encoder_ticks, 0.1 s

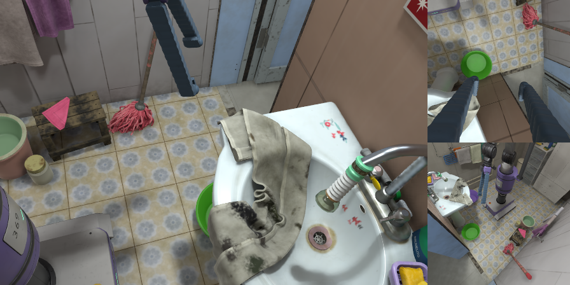R joints -20 13 130 2 17 39, 603 216 951, 32 13 -94, 32 92 24, 109. Torso joints 85. Camera 404 -392 1580, 25 50 -83, 95 -30 10
1819,2193,3522,2075,2244,2495,109,85

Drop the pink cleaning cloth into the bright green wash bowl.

1771,2229,3532,2077,2204,2446,105,85
